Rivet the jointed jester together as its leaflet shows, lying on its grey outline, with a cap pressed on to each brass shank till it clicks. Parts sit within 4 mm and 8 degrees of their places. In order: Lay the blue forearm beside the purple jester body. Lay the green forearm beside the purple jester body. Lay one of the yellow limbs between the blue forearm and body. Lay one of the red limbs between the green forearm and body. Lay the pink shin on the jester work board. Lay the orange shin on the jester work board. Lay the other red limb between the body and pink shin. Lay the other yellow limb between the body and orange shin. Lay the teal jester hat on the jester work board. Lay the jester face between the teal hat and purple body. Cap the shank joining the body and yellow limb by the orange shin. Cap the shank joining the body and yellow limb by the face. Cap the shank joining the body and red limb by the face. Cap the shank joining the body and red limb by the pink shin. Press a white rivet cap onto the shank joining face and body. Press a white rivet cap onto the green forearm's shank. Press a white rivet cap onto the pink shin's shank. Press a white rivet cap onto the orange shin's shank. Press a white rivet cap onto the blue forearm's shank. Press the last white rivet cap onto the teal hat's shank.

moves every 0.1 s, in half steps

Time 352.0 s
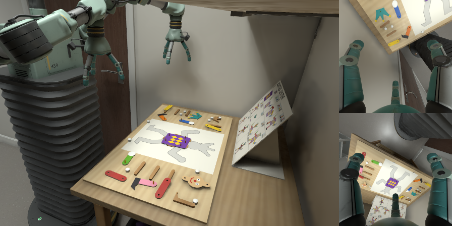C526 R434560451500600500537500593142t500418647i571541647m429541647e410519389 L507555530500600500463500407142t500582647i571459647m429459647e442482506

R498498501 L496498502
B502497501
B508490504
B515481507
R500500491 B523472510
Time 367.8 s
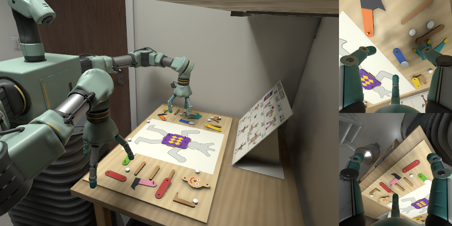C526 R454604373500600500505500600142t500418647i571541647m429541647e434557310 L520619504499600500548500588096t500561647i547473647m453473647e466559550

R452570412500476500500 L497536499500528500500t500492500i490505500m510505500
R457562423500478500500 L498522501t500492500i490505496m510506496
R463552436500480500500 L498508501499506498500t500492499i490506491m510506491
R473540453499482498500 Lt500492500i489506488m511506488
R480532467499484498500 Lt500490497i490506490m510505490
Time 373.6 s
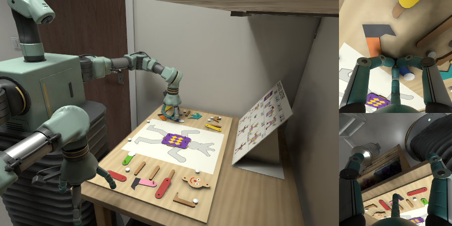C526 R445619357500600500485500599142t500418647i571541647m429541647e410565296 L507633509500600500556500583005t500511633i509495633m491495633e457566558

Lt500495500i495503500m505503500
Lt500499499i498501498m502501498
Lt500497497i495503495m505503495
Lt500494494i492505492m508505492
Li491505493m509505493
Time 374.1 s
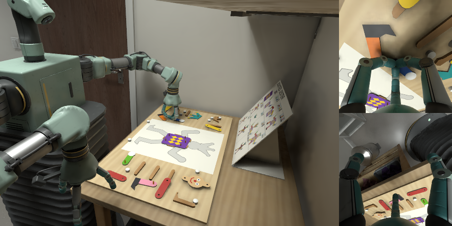C526 R445619357500600500485500599142t500418647i571541647m429541647e410565296 L507633509500600500556500583000t500508632i507496632m493496632e457566558

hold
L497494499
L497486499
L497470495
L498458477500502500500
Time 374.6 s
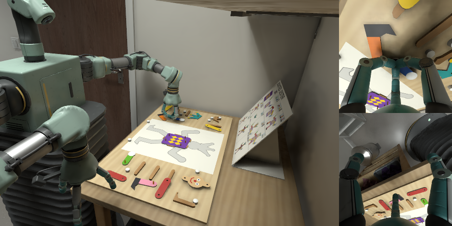C526 R445619357500600500485500599142t500418647i571541647m429541647e410565296 L507631509500600500556500583000t500508632i507496632m493496632e457565558

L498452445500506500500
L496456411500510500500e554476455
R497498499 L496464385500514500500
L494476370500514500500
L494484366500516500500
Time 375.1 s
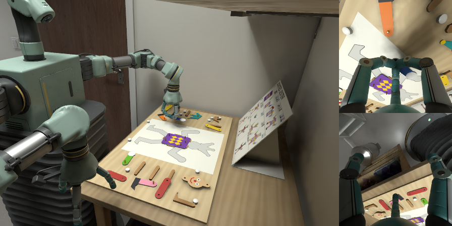C526 R445619357500600500485500599142t500418647i571541647m429541647e410565296 L507623490500600500562500579000t500508632i507496632m493496632e468561549

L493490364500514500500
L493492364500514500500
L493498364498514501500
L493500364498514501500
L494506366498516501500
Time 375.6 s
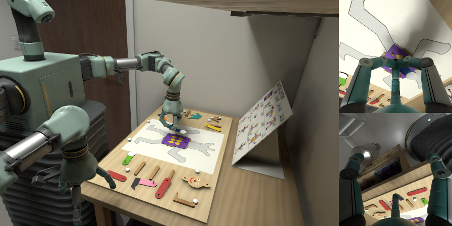C526 R445619357500600500485500599142t500418647i571541647m429541647e410565296 L506622461499600500570500572000t500508632i507496632m493496632e483559527

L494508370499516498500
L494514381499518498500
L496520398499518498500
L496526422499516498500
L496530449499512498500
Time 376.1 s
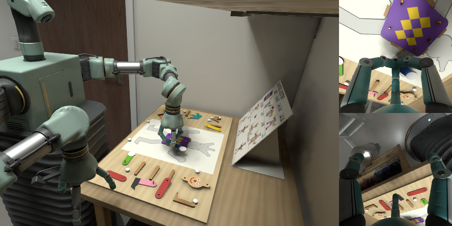C526 R445619356500600500485500599142t500418647i571541647m429541647e410565296 L506626435499600501579500562000t500508632i507496632m493496632e491562504

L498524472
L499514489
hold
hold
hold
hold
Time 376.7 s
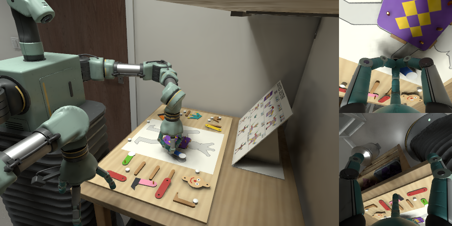C526 R445619357500600500485500599142t500418647i571541647m429541647e410565296 L506630432500600500580500560000t500508632i507496632m493496632e491565500

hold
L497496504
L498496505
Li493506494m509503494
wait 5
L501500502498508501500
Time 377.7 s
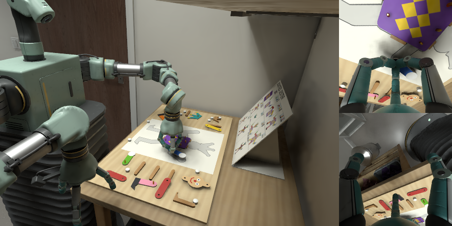C526 R445619357500600500485500599142t500418647i571541647m429541647e410565296 L506630432500600500580500560000t500508632i507496632m493496632e491564501

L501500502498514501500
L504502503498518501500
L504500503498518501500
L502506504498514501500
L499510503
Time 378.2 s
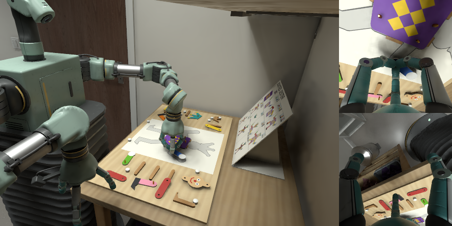C526 R445619357500600500485500599142t500418647i571541647m429541647e410565296 L506631432499600499587501550000t500508632i507496632m493496632e491566501

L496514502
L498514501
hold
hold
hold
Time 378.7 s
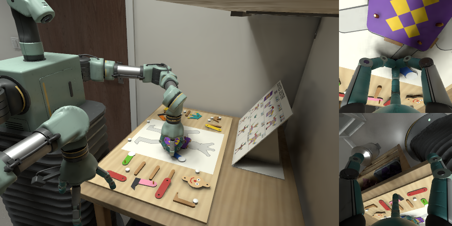C526 R445619357500600500485500599142t500418647i571541647m429541647e410565296 L506633432499600499587501549000t500509632i507496632m493496632e491569501

Lt500496497i494505495m507502495
Lt500499499i498502498m503501498
L497496504t500501500i501500500m499500500
L496492502t500502500i502499500m498499500
L496478502t500503500i503498500m497498500
L493462499t500504500i504498500m496498500
L473448490t500506500i506496500m494496500
L449446480
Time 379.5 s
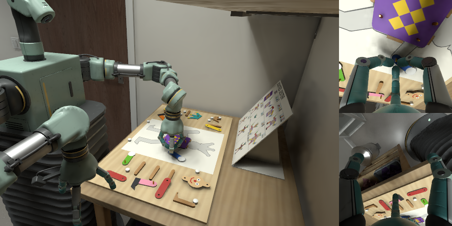C526 R445619357500600500485500599142t500418647i571541647m429541647e410565296 L505628432499600499587501549011t500514632i511494632m488494632e491565501

L418454468m497498500
L396468458
L380482453
L375490451
L379498451
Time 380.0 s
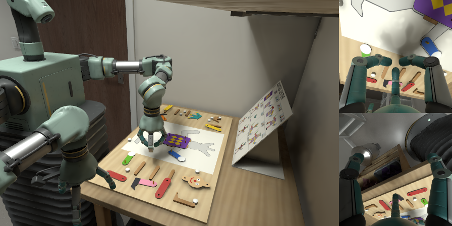C526 R445619357500600500485500599142t500418647i571541647m429541647e410565296 L484622422500600499587501549018t500517632i515491632m485492632e492557493

L388502456502500499500
L402510462
L419512470
L441518479
L461520488
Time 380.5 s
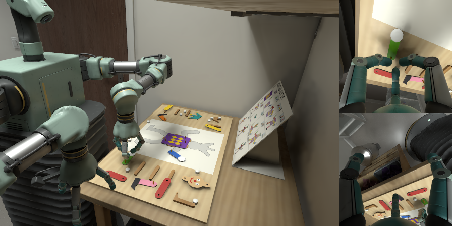C526 R445619356500600500485500599142t500418647i571541647m429541647e410565296 L464624414500600500587500549018t500517632i515491632m485492632e492554477

L480516494
hold
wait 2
L499498503
hold
hold
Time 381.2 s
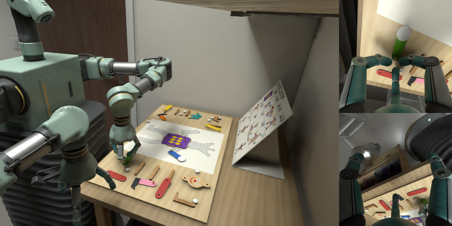C526 R445619357500600500485500599142t500418647i571541647m429541647e410565296 L461627413500600500587500549018t500517632i515491632m485492632e491556475

L501508502500502500500
L501518502
L501526502e503538501
L501526502e503538501
L499522503e501528502
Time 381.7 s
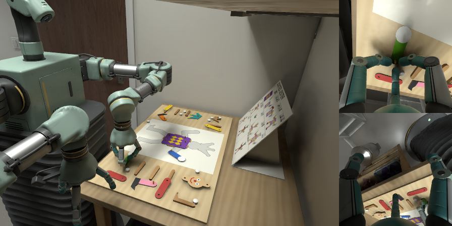C526 R445619357500600500485500599142t500418647i571541647m429541647e410564296 L462631413500600500587500548018t500517632i515491632m485492632e492560475

L499516503500500500500e499516498
Le499508498
L498500501
hold
hold
Lt500496500i497502500m503502500
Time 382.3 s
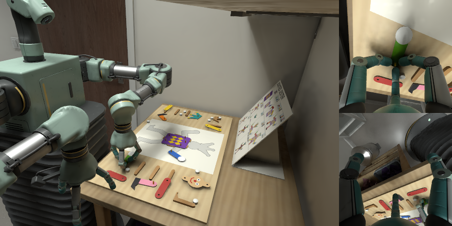C526 R445619357500600500485500599142t500418647i571541647m429541647e410565296 L462633413500600500588500548017t500517632i515491632m485492632e492562475

Lt500495500i496502500m504502500
Li496502500m504502500
Lt500496500i496503500m504502500
Lt500496500i496503500m504502500
Li496503500m504502500
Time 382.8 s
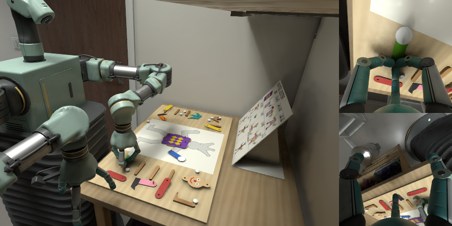C526 R445619357500600500485500599142t500418647i571541647m429541647e410565296 L462633413500600500588500548004t500509632i509495633m491495633e492562475

Lt500496500i496502500m504502500
L499498503t500501500i500500499m502501500
Lt500498498i497502497m503502497
Lt500496496i493504494m506504494
Li493504495m506503495
Lt500496498i494503496
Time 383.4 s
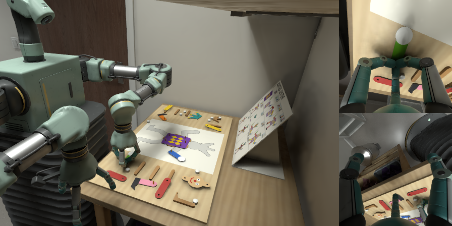C526 R445619357500600500485500599142t500418647i571541647m429541647e410565296 L462633413500600500588500548001t500508631i507496632m493496632e492562475

L499492503i495503497
L500478504
L507464510500502500500
L524456528500510500500
L546456551500522500500
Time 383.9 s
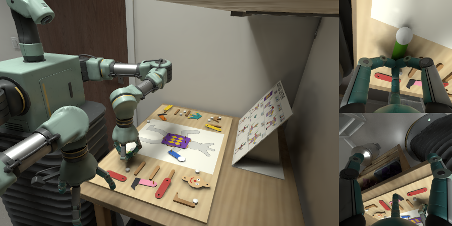C526 R445619356500600500485500599142t500418647i571541647m429541647e410565296 L464627415500600500589500546001t500508632i507496632m493496632e492558477

L568462574500536500500
L582470589500546500500
L588480598500548500500e492524623
L591488599500548500500t500496497i494504495m505503496
L590492597500546500500t500495497i493504495m506504496
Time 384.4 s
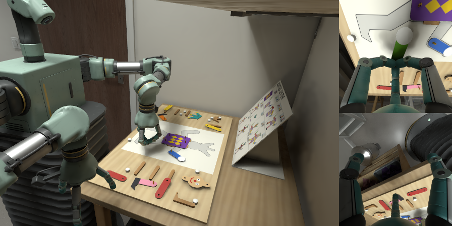C526 R445619357500600500485500599142t500418647i571541647m429541647e410565296 L483623435499600500599501514000t500508632i507496632m493496632e491560502

L592494596501544497500t500495496i492505494m507504495
L593496598501542497500
L593500598501542497500
L591502599500546500500
L590504597500550500500
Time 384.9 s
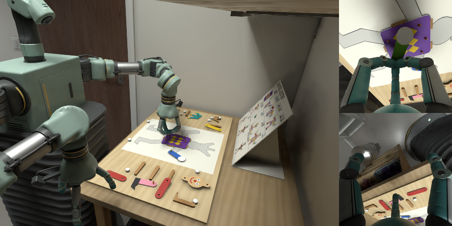C526 R445619357500600500485500599142t500418647i571541647m429541647e410565296 L503623455499600500598501481000t500508631i507496632m493496632e485566522

L589508595500554500500
L585512590501556497500
L573518580501556497500
L561522568501552497500
L543526548499544498500
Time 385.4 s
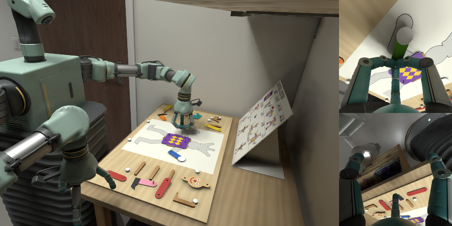C526 R445619357500600500485500599142t500418647i571541647m429541647e410565296 L520627473499600500583501444000t500508631i507496632m493496632e480573530

L528526531499534498500
L513518514t500497498i495503497m504503497
hold
L498500501502502499500
Li495503496
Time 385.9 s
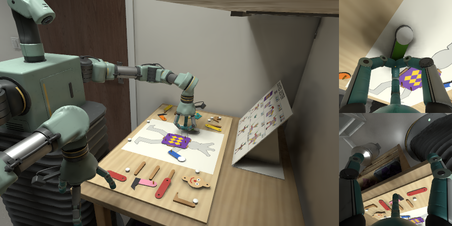C526 R445619357500600500485500599142t500418647i571541647m429541647e410565296 L523630476500600500576500434001t500508632i507496632m493496632e479576531

hold
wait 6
L497498499
hold
hold
L499504498497500499500
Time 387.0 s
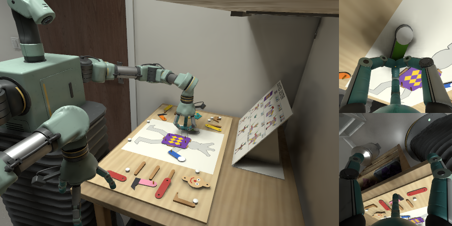C526 R445619357500600500485500599142t500418647i571541647m429541647e410565296 L523630476500600500576501434000t500508632i507496632m493496632e479576531

L498510496
L497514499
L497514499
L498508501
hold
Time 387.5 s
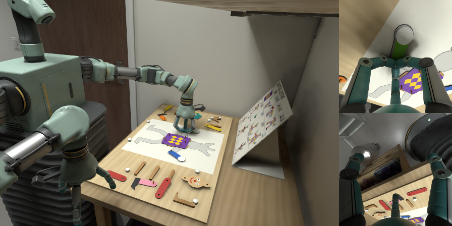C526 R445619357500600500485500599142t500418647i571541647m429541647e410565296 L523633475500600499576500434000t500508632i507496632m493496632e479579531

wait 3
L496496502
L497496504
L497498504
hold
hold
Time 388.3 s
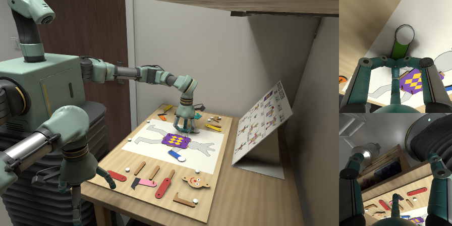C526 R445619357500600500485500599142t500418647i571541647m429541647e410565296 L523633476500600499576500434000t500508632i507496632m493496632e479579531

hold
L498496501i496502497m503503498
L498494501t500499499i499501499m501501499
Lt500501500i501500500m499500500
L498490501t500502500i502499500m498499500
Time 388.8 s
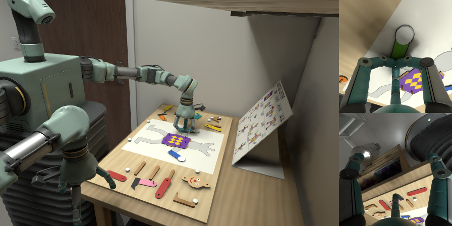C526 R445619357500600500485500599142t500418647i571541647m429541647e410565296 L523633476500600499576500434003t500509632i508496632m492496632e479578531

L498476501t500503500i503498500m497498500
L501460502500496500500t500504500i504498500m496497500
L509454505500478500500t500512501i510494500m490494500
L516460506500452500500t500519501i516490500m484490500
L521470508500424500500t500517501i515491500m485491500
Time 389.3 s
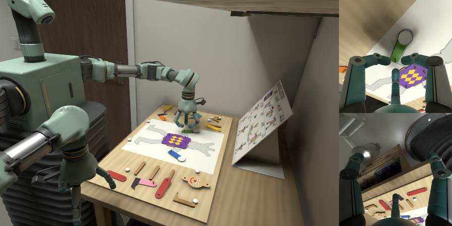C526 R445619357500600500485500599142t500418647i571541647m429541647e410565296 L525626477500600499586500448032t500525633i521488632m480488632e480574531

L524478509499404503500
L525482510499394503500t500504501
L527484511499390503500t500501500
L527486511501388502500t500500499
L530490512499386503500
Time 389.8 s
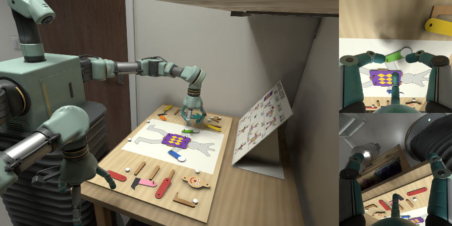C526 R445619357500600500485500599142t500418647i571541647m429541647e410565296 L531623479499600499596501526048t500532633i528484632m472484632e481567530

L530492512498386501500
L533492513498388501500
L533494513500388500500
L533494513500388500500
L533496513497388499500
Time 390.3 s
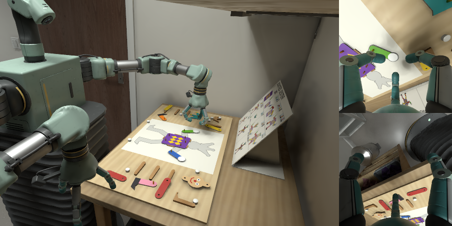C526 R445619357500600500485500599142t500418647i571541647m429541647e410565296 L539622481500600498543502590048t500532632i528484632m472484632e483562527

L535496514497388499500
L535498514497388499500
L535498512497388499500
L531498514499388498500
L528498513499386498500
